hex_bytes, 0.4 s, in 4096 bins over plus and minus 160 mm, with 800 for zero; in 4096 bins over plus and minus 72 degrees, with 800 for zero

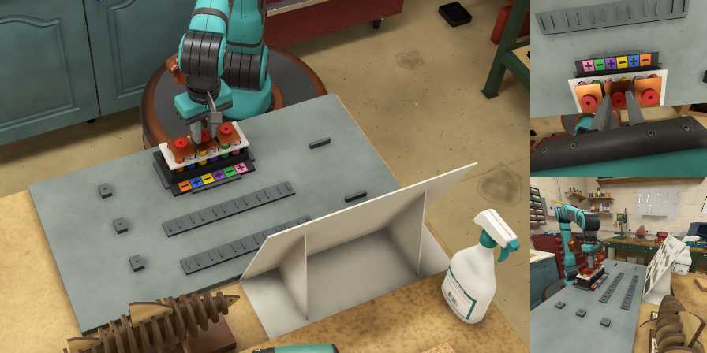R -68 1298 1193, 0 100 0, -85 0 -53, 25. Base. Camera 1411, 4 77 64, 100 -5 0

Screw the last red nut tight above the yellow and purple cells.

7F98088028008009E6FFE800800800
